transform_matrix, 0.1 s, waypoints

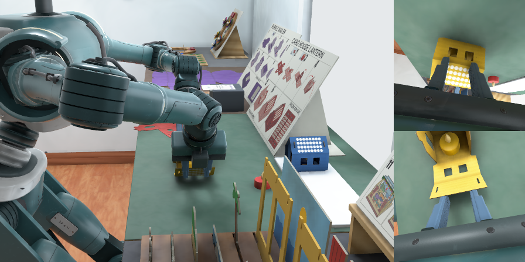R 363 -149 40, -1 56 -83, 100 3 0, 35. L 358 7 57, 2 -61 -79, 100 3 0, 35. Base. Camera 295 -1165 462, 7 95 -31, 100 -7 0
right matrix: -0.024 1.000 -0.014 0.363 0.829 0.027 0.558 -0.149 0.558 0.002 -0.830 0.040; gripper: 0.035
left matrix: -0.026 0.999 0.018 0.358 0.789 0.032 -0.614 0.007 -0.614 -0.002 -0.789 0.057; gripper: 0.035
base: 0.000 0.000 0.000

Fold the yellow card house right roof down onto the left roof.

right matrix: -0.025 1.000 -0.014 0.363 0.759 0.028 0.651 -0.124 0.651 0.006 -0.759 0.061
left matrix: -0.026 0.999 0.020 0.359 0.790 0.033 -0.612 0.007 -0.613 0.000 -0.790 0.057
